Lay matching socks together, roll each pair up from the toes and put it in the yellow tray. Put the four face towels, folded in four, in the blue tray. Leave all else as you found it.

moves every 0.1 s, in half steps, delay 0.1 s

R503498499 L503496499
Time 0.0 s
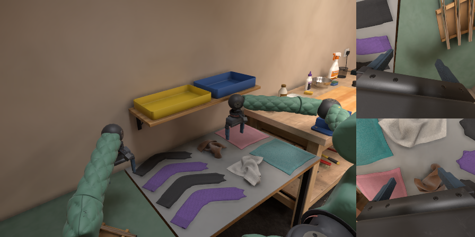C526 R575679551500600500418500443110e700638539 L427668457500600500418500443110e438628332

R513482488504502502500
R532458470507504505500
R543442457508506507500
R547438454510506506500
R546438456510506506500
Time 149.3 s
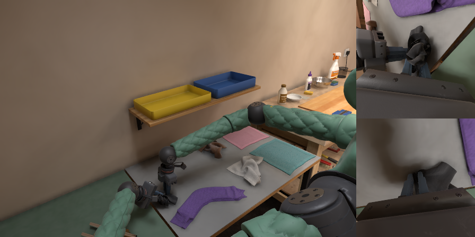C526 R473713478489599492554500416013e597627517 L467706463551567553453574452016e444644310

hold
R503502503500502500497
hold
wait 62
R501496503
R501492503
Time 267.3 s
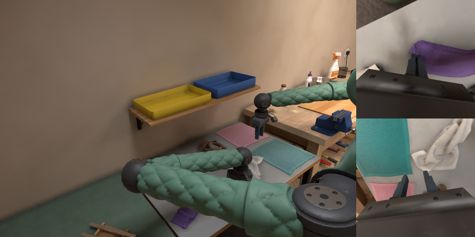C526 R606674536500600500429500430040e731608528 L561713471493600501400493499004e459628408

L493482497499500470500
L491474496501500461500
L491470496501500461500
L491476496502500464500
L490482498502498468500
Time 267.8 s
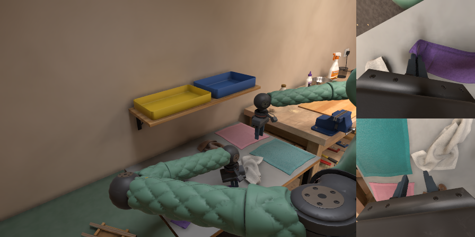C526 R606674536500600500429500430040e731607528 L559708470520598500402520499004e452631394

L488488497501500470500e482518448
L488488497501500470500e485518451
L486486498501500470500e488526450
L486488497501500470500
L482492497501500470500
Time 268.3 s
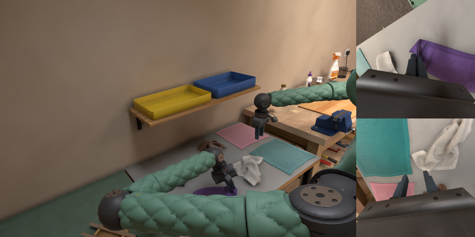C526 R606674536500600500429500430040e731608528 L555705470546589501411546499004e447636379

L478500495500500468500
L477502499501500466500
L477504497501500466500
L479506498501500472500
L482510497500500478500
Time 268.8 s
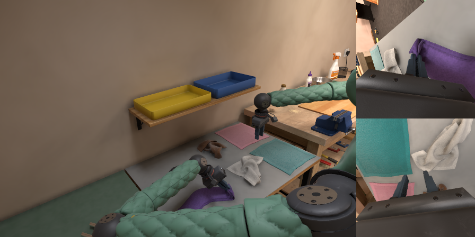C526 R606674536500600500429500430040e731608528 L550706470569572501428569499004e445646365

L484512498501500481500
L484514498501500481500
L488506497
L495502496500500496500
hold
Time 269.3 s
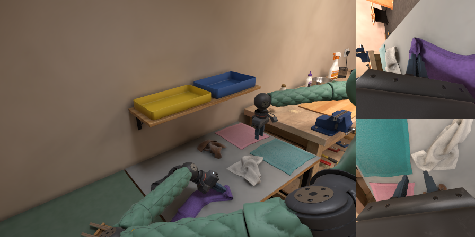C526 R606674536500600500429500430040e732608528 L546708470579562501438579500004e446653358

hold
hold
L501494498500500500510
L503492499500500500511e500496511
L505492498
L505492498500500500514
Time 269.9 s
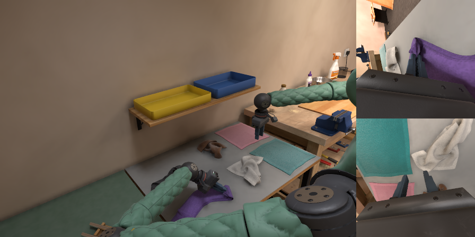C526 R606674536500600500429500430040e731608528 L546708470579562501438579499008e446652359

L503492497
L501492498
L493492497
L484492498501500503500
L479494498
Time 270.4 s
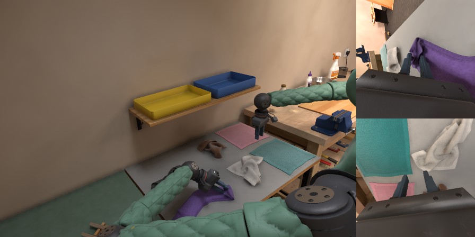C526 R606674536500600500429500430040e731608528 L547707470579562501438579499022e446651359

L479494498501500503503
L480494496501500503500
L482490497500500506503
L493482497498500514500
L503474497499500523500
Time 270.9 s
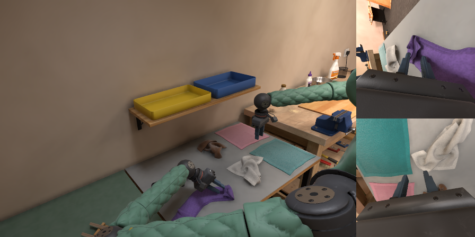C526 R606674536500600500429500430040e732608528 L541706470577564501436577499028e445649357

L510468497500500526500
L512468498499500528504e495452539
L512468498501500530500
L512470498501500530500
L519482497499500530500
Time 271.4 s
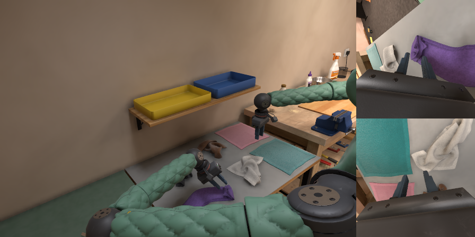C526 R606674536500600500429500430040e732607528 L544698470559581501419559499032e443637364

L527496498498500532504
L533504498499500534500
L533504498501500535500
L532500500501500535500
L533500498499500534504e529470587
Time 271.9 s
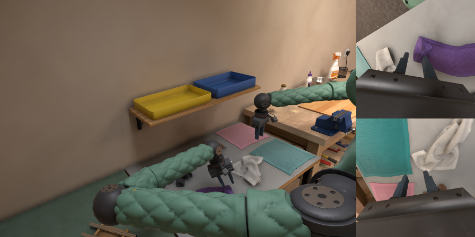C526 R606674536500600500429500430040e731607528 L550697470533594501406533499036e446628380

L533502498499500534500e534466592
L529502497500500532500e538472587
L519498497500500522500
hold
hold
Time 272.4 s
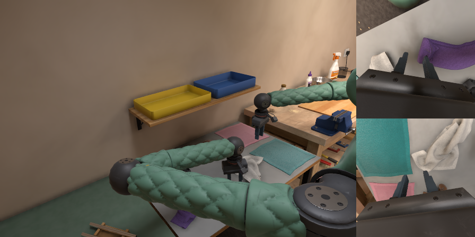C526 R606674537500600500429500430040e731607528 L558698470505600501400505499040e453620400

hold
L492512499500500511496
L487526501498500525492
L484532502500500532500
L482530501501500529500
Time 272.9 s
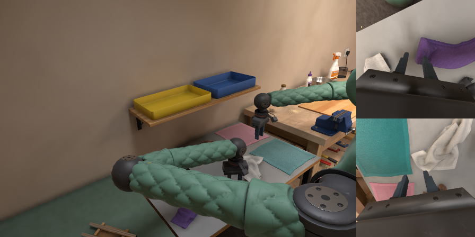C526 R606674536500600500429500430040e731607528 L557701470497600500400497498032e455620404

L487528499501500518500
L494522498500500506500
L500520496
L499520497
L501520498
